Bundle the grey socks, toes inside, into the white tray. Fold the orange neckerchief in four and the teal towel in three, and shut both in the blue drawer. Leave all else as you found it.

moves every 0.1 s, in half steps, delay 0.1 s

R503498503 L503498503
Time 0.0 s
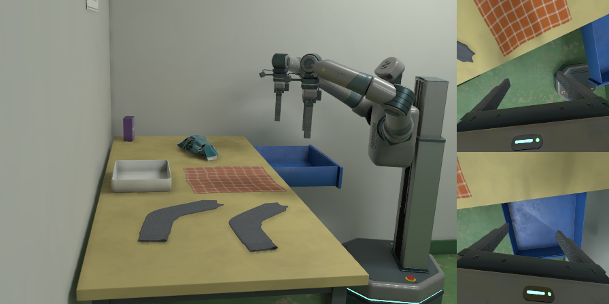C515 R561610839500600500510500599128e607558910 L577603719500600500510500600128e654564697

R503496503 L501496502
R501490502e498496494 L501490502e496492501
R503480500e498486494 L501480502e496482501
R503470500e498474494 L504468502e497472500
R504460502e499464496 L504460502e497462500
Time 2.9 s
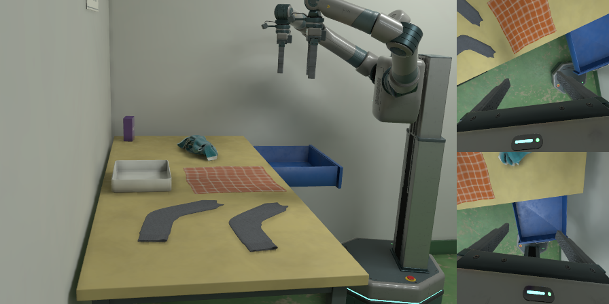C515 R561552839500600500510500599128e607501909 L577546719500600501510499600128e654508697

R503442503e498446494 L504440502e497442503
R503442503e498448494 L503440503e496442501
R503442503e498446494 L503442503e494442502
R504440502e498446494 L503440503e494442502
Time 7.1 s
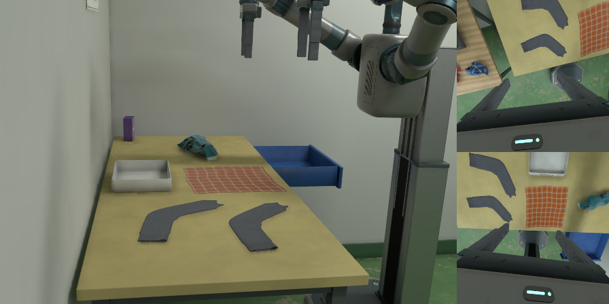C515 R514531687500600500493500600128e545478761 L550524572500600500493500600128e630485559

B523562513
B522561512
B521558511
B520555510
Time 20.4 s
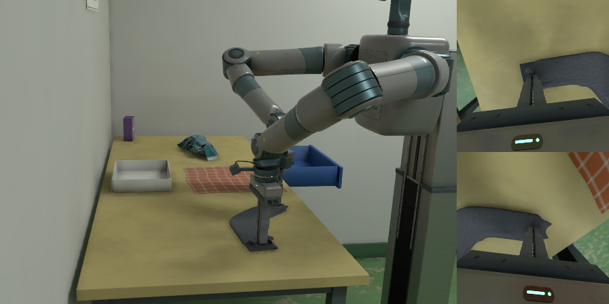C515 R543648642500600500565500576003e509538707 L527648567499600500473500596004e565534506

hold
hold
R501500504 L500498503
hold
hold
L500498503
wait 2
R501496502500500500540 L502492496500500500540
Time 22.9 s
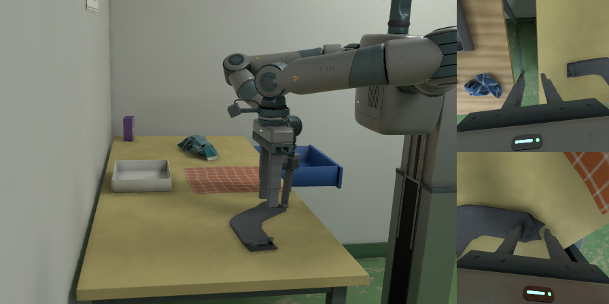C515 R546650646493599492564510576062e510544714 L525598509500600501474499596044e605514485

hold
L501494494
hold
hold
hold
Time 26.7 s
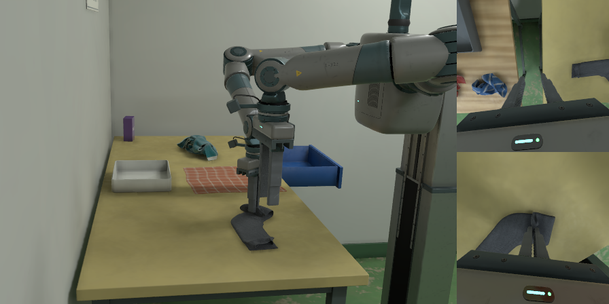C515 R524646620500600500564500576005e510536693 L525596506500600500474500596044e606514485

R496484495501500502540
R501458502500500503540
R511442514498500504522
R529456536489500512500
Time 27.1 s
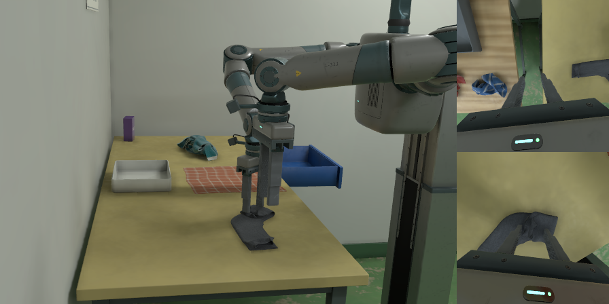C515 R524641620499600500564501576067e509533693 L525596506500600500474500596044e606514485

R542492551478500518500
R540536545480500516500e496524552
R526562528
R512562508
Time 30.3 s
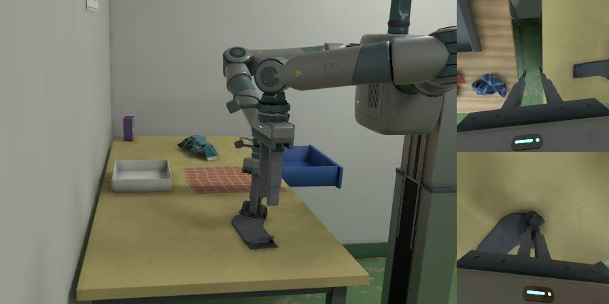C515 R524645620494600493559510580009e509533695 L525596506500600500474500596044e606514485

R476424455515446490500
R477438447509438495500
R479454442504432499500
R486476439500430500500
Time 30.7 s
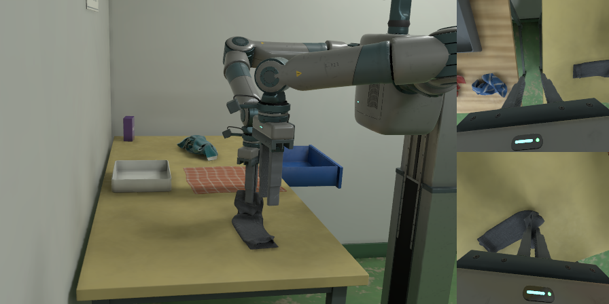C515 R520634612500600500534500594009e510526687 L525596506500600500474500596044e606514485

R492496437500428500500
R500516438500428500500
R506532438500430500500
R510546446498446501500
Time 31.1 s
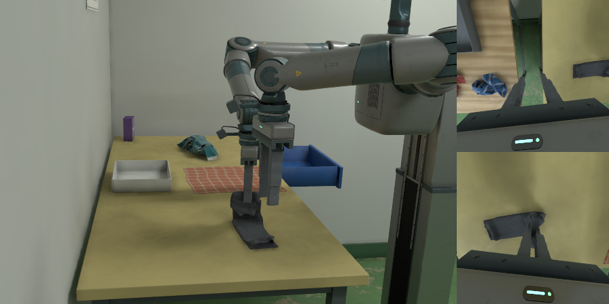C515 R518633602501600500496500600009e512530678 L525596506500600500474500596044e606514485

R510552456498464501500e516544450
R509548470e514538463
R506536482e511526470
R504522492e508520481
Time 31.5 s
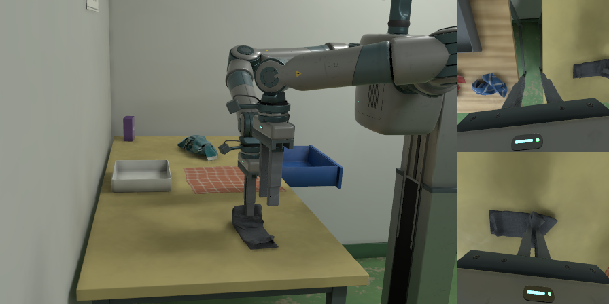C515 R520641595501600500476500597009e514536671 L525596506500600500474500596044e606514485

hold
R503504500
hold
hold
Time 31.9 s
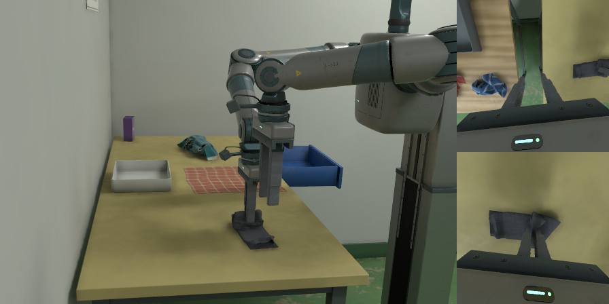C515 R520644594500600500476500597009e515537670 L525596506500600500474500596044e606514485

hold
hold
R503494497500498500540
R503486495500498500540
R502464496500498500540
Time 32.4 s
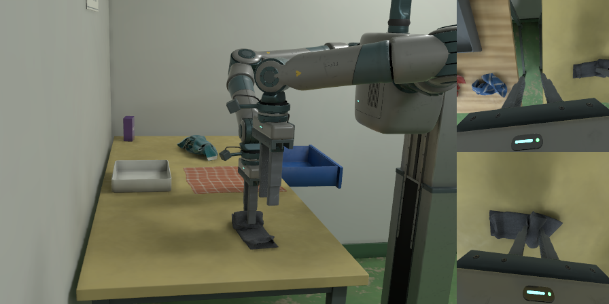C515 R520643593500600500476500597049e515537669 L525596506500600500474500596044e606514485

R499444506498500501525
R494446533489506499500
R489464556478510495500
R488504564475512495500
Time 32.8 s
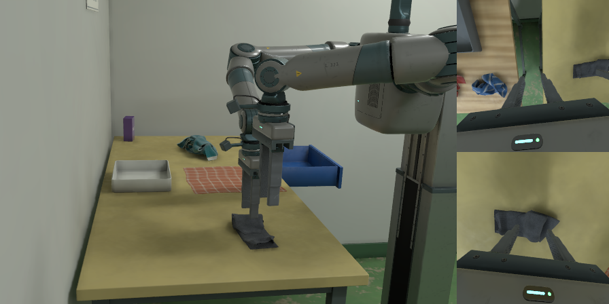C515 R519636595500600497477503597074e514532672 L525596506500600500474500596044e606514485

R491538552478508495500
R496564529487506497500
R500572510
R502560499
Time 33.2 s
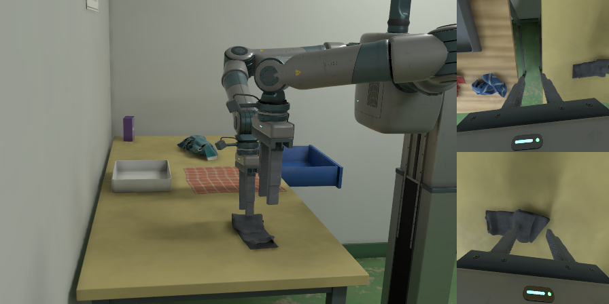C515 R517644603502599486482514597074e510538688 L525596506500600500474500596044e606514485

R503544500
R501524502
R501512504
hold
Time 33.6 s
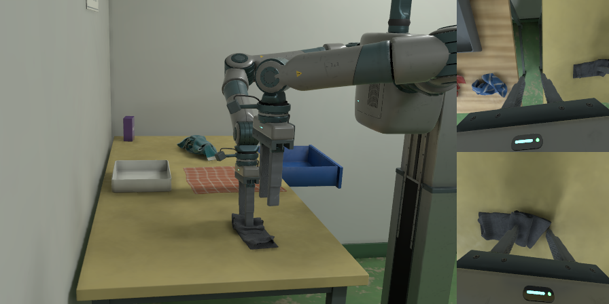C515 R518649602502599485482515597074e511542687 L525596506500600500474500596044e606514485

hold
hold
hold
R503504500503500500460
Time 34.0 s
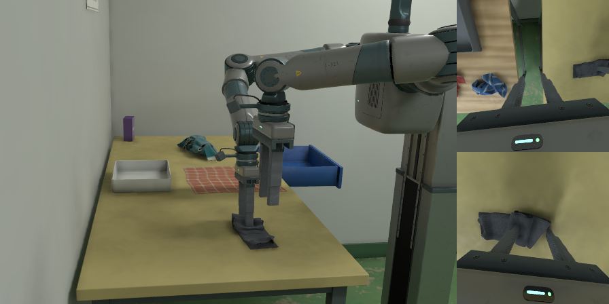C515 R518649602502599485482515597074e511542687 L525596506500600500474500596044e606514485

R504502492503500500460
R506502479503500500460
R508504475503500500490
R508504472503500500490
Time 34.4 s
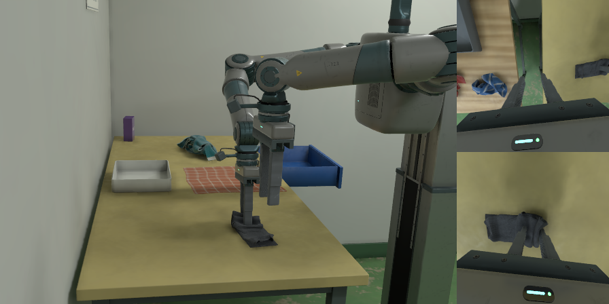C515 R518648599503599485482515597032e511542685 L525596506500600500474500596044e606514485

R506504479503500500490
R507504489503500500490
R505506496500500500490
R504506502500500500492
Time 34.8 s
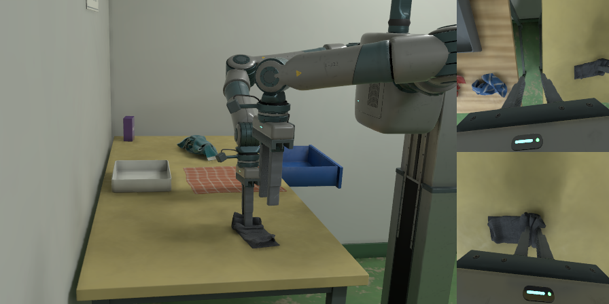C515 R518648596502599486482514597016e512542682 L525596506500600500474500596044e606514485

R504506502500500500492
R504504502500500500493
R504506502500500500494
R504506502500500500494
hold
R504502502
R504490499504500499500
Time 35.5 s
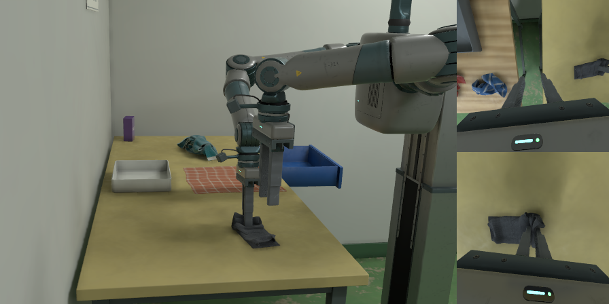C515 R518648596502599486482514597012e512542682 L525596506500600500474500596044e606514485

R506474492508498501500
R510452481518498503500
R513432469524496504500
R518420449522496505500
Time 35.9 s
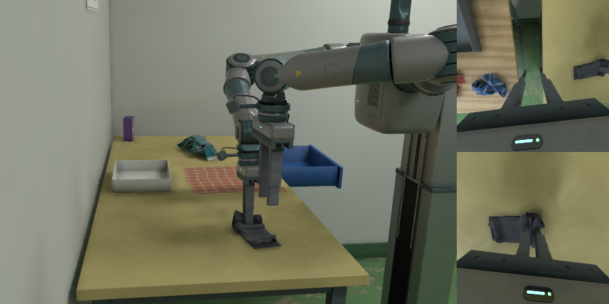C515 R519644595502600491481509598012e513538675 L525596506500600500474500596044e606514485

R522424435515494503500
R526454422510494502500
R527488416504492502500
R526526422501492502500
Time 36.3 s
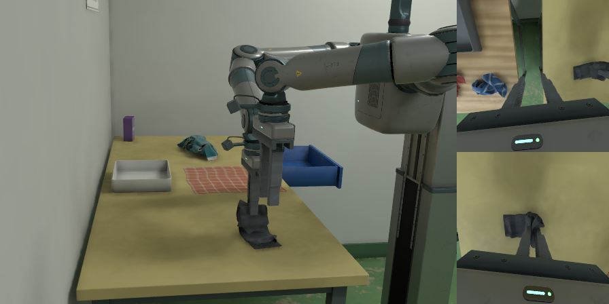C515 R522634584500600500478500598012e518534661 L525596506500600500473500596044e606514485

R524546434
R516546456
R510536474
R505522491
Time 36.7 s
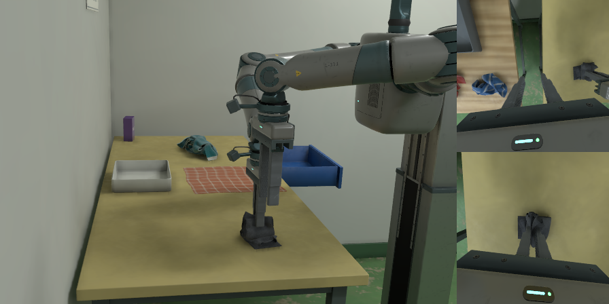C515 R526640573500600500475500597012e523540652 L525596506500600500474500596044e606514485

R503510497
hold
hold
hold
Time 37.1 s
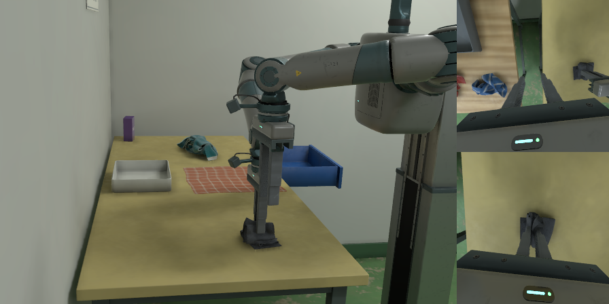C515 R526643572500600500475500597012e524542651 L525596506500600500474500596044e606514485

R503492500500500500540
R502482499500500500540
R503468497500500500540
R502458499500500500540
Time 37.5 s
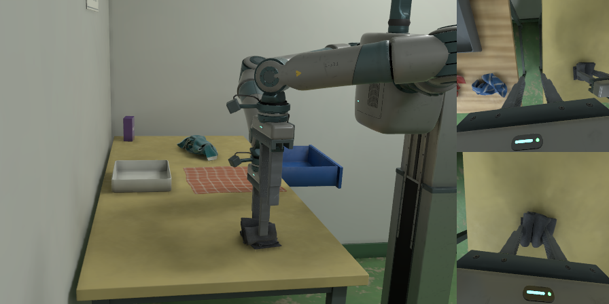C515 R526641572500600500475500597067e524541651 L525596506500600500474500596044e606514485

R499466506500500500540
R496486517500500500536
R495514522
R495538522
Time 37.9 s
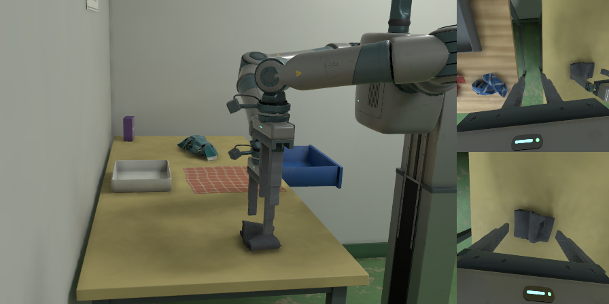C515 R525638573500600500475500597128e523538653 L525596506500600500474500596044e606514485

R497556515
R500566510
R501558504
R503544503
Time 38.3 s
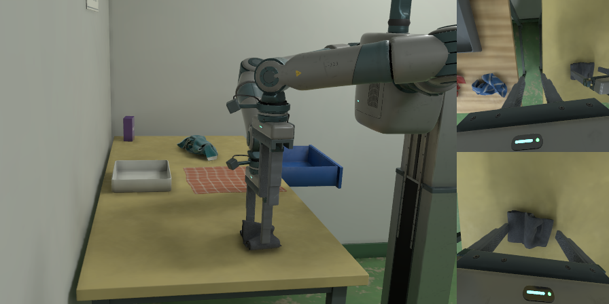C515 R525647575500600500475500597128e523545653 L525596506500600500474500596044e606514485

R501524502
hold
hold
hold
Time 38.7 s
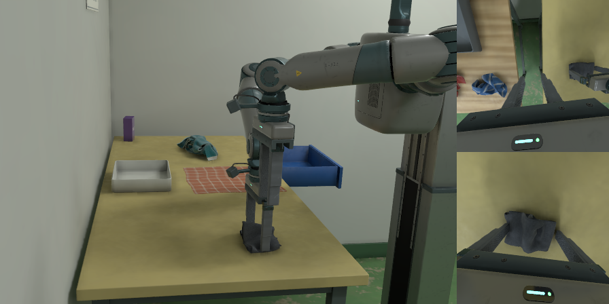C515 R525650575500600499475501597128e524547653 L525596506500600500474500596044e606514485

hold
hold
R504500505503500500460
R505498506503500500460
R508498506503500500460
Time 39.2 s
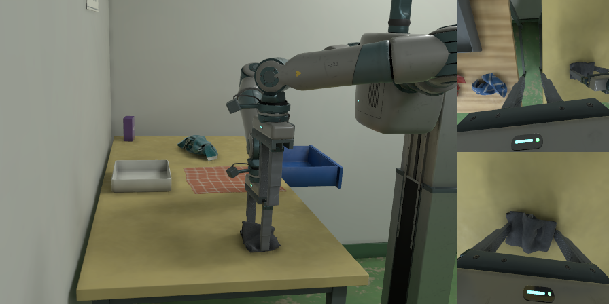C515 R525650575500600499475501597090e524547653 L525596506500600500474500596044e606514485

R508498506502500499490
R508498506502500499490
R508498506500500500490
R507498505501500502490
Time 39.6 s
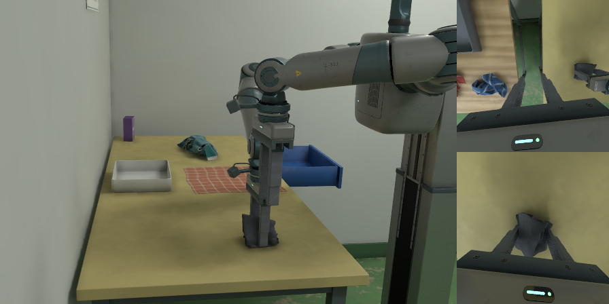C515 R526650575501600500475500597070e524547653 L525596506500600500474500596044e606514485

R504498505501500502490
R503498503500500500490
R503498503500500500490
R501498502500500500490
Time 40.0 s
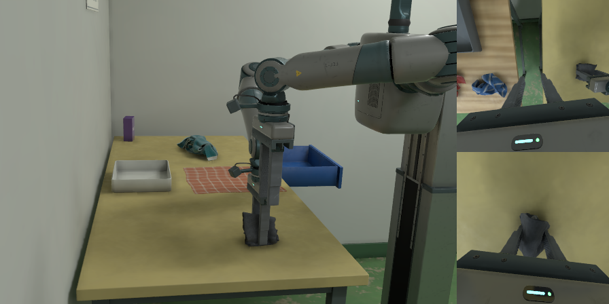C515 R526650575500600500475500597050e524546653 L525596506500600500474500596044e606514485

R503498503500500500490
R501498502500500500490
R503498503500500500490
R499490506500500500490
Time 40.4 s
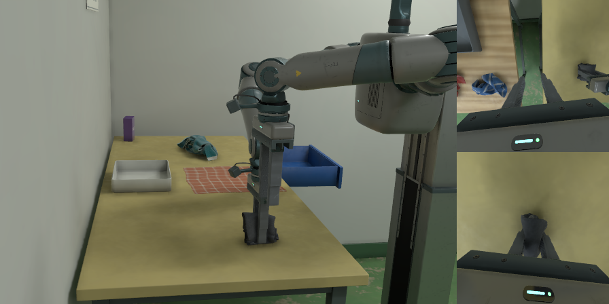C515 R526650575500600500475500597031e524546653 L525596506500600500474500596044e606514485

R496476511500500500490
R485446520500500500492
R477414529e476438530
R467388542e469420544
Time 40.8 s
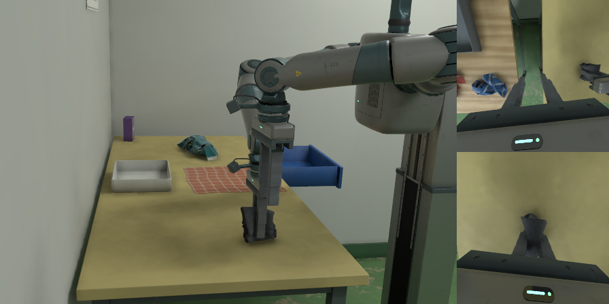C515 R524644577500600500475500597022e521542656 L525596506500600500474500596044e606514485

R459376554e469412557 Le494502502
R445384571501500502500
R429400590501500504500
R414430609501502507500
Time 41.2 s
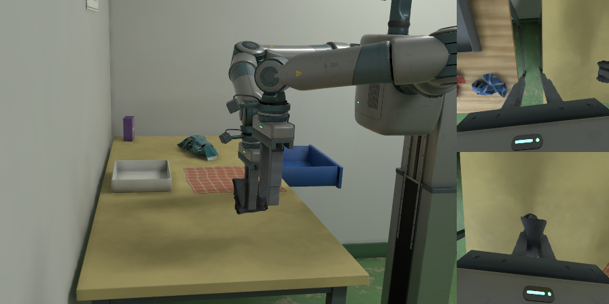C515 R516625587499600500475500597022e516527667 L525596506500600500474500596044e606514485

R401456622499502508500
R395476630500504510500
R393490634500504510500
R393496634500504513500e485484614
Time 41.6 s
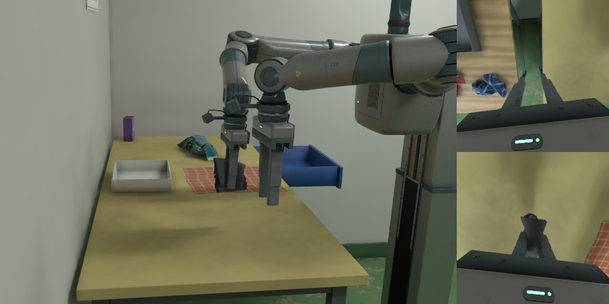C515 R500620607494600500477499597022e511522687 L525596506500600500474500596044e606514485

R393498634499504511500
R393496634500504513500
R393498634500504510500
R393498634500504513500
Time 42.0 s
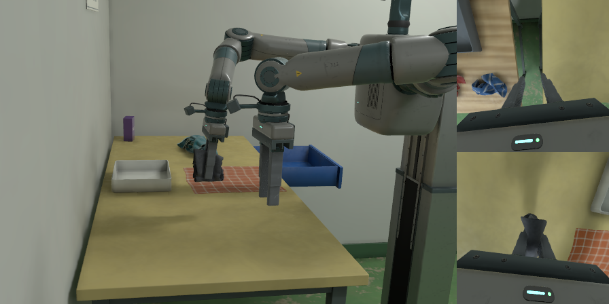C515 R482620628488599500479498598022e509520705 L525596506500600500474500596044e606514485

R393498634499504511500
R393498634500504513500e509502593
R391498636500504513500e511504586
R393498634500504513500e512508578
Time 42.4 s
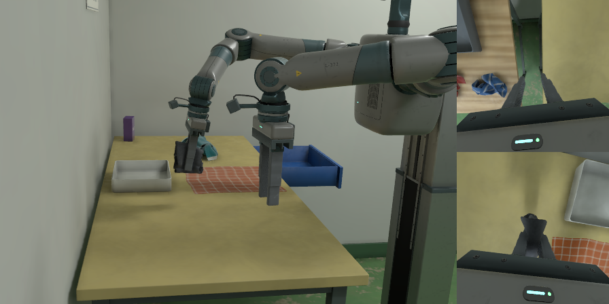C515 R465620649482598499481497598022e511520721 L525596506500600500474500596044e606514485

R393498634499504511500e513514572
R393500634499504511500e513520567
R391502636500504513500e512522555
R396510632
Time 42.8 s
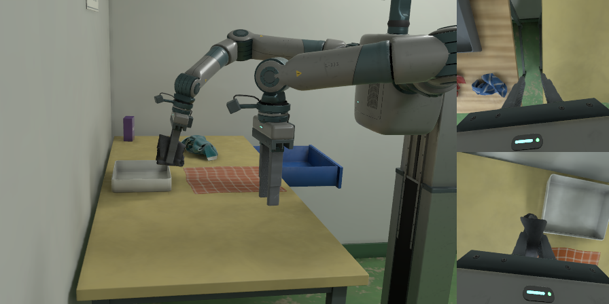C515 R447620670476597499483497599022e513522733 L525596506500600500474500596044e606514485

R399520626499502508500
R406528619499502506500
R412536611
R425536595
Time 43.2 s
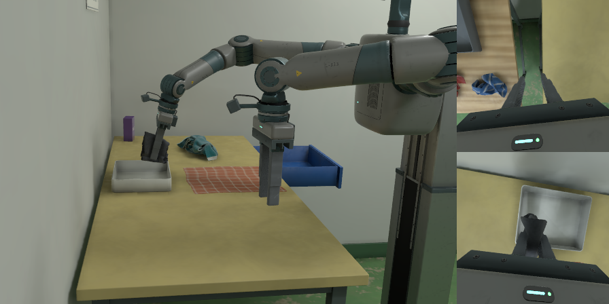C515 R432624689474596499484497599022e514529738 L525596506500600500474500596044e606514485

R446530573
R467518545
R483508524
hold
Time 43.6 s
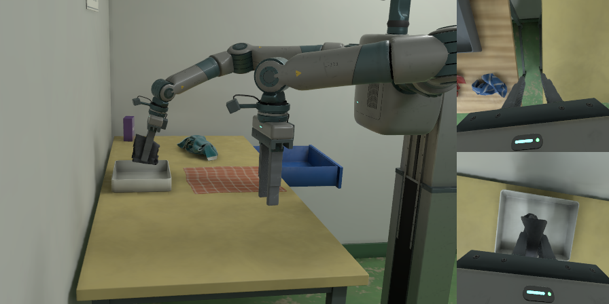C515 R424628699473596499484496599022e514534737 L525596506500600500474500596044e606514485

hold
hold
hold
R503508503
R504520505
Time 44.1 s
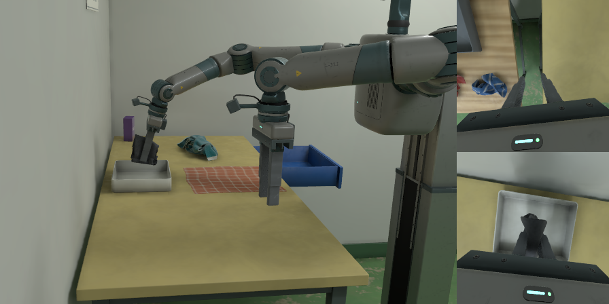C515 R424629699473596499484496599022e514535737 L525596506500600500474500596044e606514485

R504544507
R502562512
R503578516
R503582516
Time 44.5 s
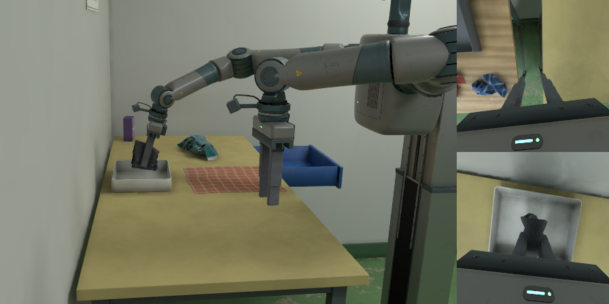C515 R424637700473596499484496599022e514541736 L525596506500600500474500596044e606514485

R503570513501502502500
R502550512
R502526506
R504512505
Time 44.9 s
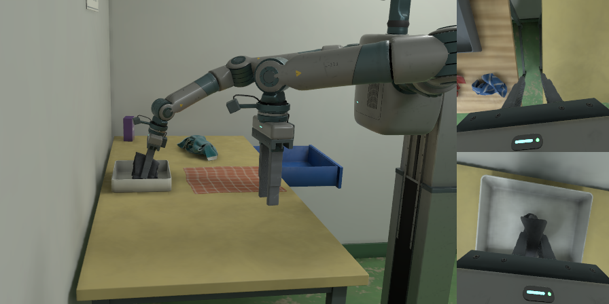C515 R424647702473596500485496599022e514547734 L525596506500600500474500596044e606514485

hold
hold
hold
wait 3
R501494502500500500540 L506500513500506500500
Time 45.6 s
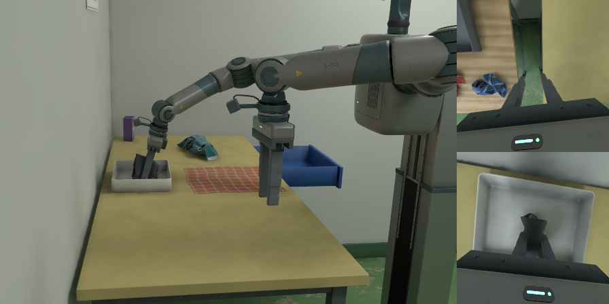C515 R424648702472596500485496599022e514547734 L525596506500600500474500596044e606514485

R503488503500500500540 L510502528500514500500
R503472503498500501540 L517506556500530500500
R505448503498500501538 L525510581500542500500
R513412503e503436529 L530514600500552500500
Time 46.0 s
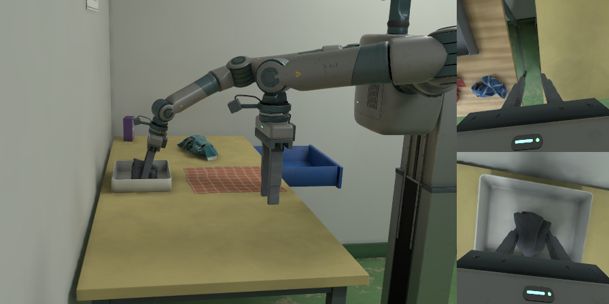C515 R424645702472596500485496599095e514545735 L526597512500600500486500599044e606515485

R525382502499502498500 L535516609500558500500
R555370494498514494500 L536516613501560502500
R587382486495530488500 L537516614501562502500e465492514
R626414471493548482500 L537516614503560500500
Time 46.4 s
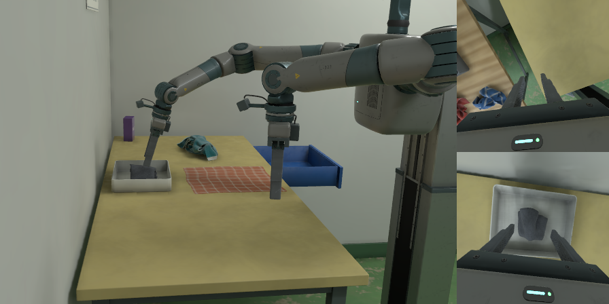C515 R430626701474596500491497600100e516530744 L532600530500600499518501598044e603514486

R653446463491564479500 L537518614502560499500
R672470457490572475500 L536520613502560499500
R679482454488576473500e517464530 L534522614500560500500
R682486451490576472500e516468526 L534522614500558500500
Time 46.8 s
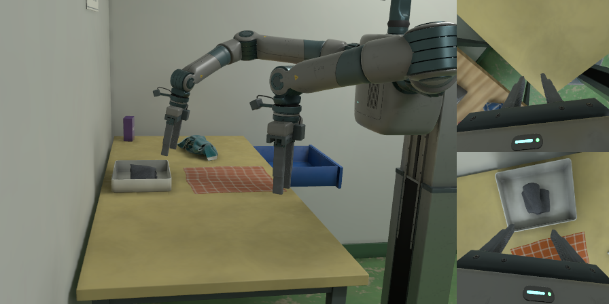C515 R455619695485599502527502596100e520521751 L537604548500600500550500587044e594513489

R682488451490576472500e515476524 L536522613500554500500
R682490451492574478500e515482524 L536522613502552499500
R681492452493570485500e512484518 L534524611503550500500
R679492454495566491500e510482512 L536524613503550500500
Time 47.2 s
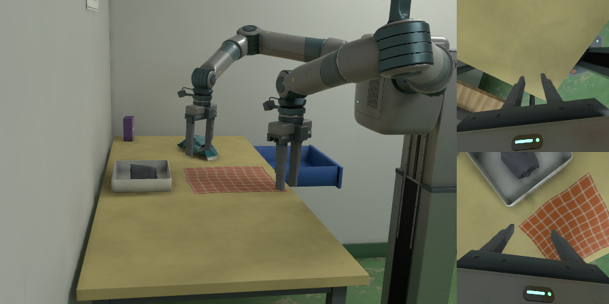C515 R483617687497600501563501578100e523517756 L542608566500600499573501568044e581513496

R678494452498564494500e505484506 L536526613503548500500
R678496452499562496500e498488494 L537526612502548499500
R675498452497562497500e491496479 L536526610500548500500
R671498453497560497500e484500471 L535526609500548500500
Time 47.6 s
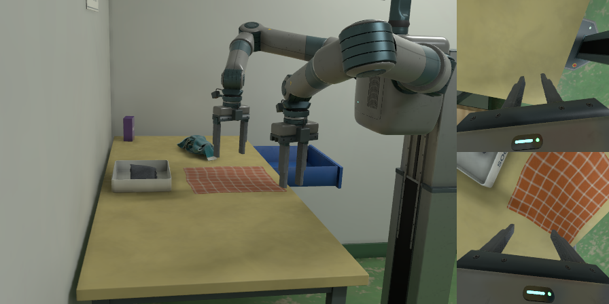C515 R511617679499600500586501552100e523514756 L548612583500600500589500546044e566514507

R662498455497556497500 L533524603500546500500
R633498463499546498500 L526520585502536499500
R598498474500534497500 L520514562502526499500
R557498484 L512506534503516500500
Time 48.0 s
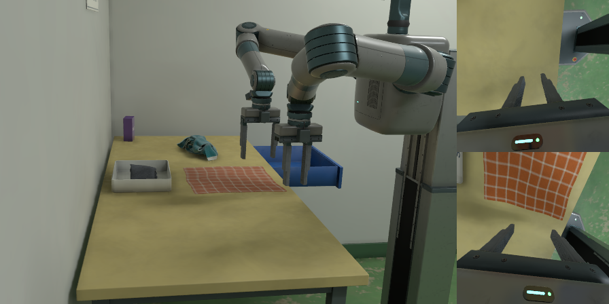C515 R533616673499600500596501527100e520515750 L552616598500600499597500526044e553516520

R529498492 L507502515
hold
L503500500500500500500
hold
